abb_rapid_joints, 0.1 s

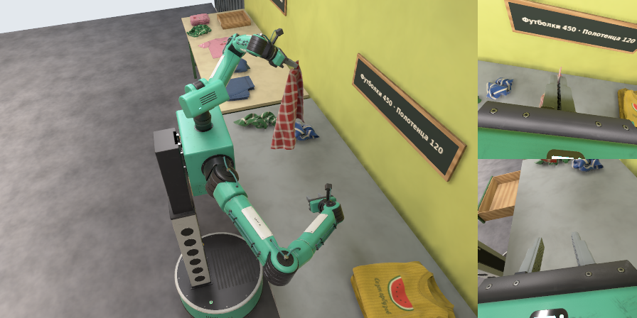R joints 62 74 -79 112 138 -51 -80, 486 -241 1083, 1 87 -50, 100 -1 -1, 45. L joints 129 38 -72 114 81 -102 73, 508 140 1555, 83 0 -56, 0 -100 0, 3. Torso joints 760. Base. Camera -23 -1190 2297, 13 73 -68, 97 -23 -6
T_ROB_R: MoveAbsJ [62.5,74.2,-78.7,112.0,138.0,-50.8,-79.6], vmax, fine, tool0;
T_ROB_R: g_MoveTo 44.9;
T_ROB_L: MoveAbsJ [128.7,38.3,-72.0,114.1,80.6,-101.6,72.7], vmax, fine, tool0;
T_ROB_L: g_MoveTo 2.5;
Set_torso [760.0];
Set_base [0.0,0.0,0.0];

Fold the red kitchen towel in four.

T_ROB_L: g_MoveTo 1.2;
Set_base [0.0,-0.1,0.0];
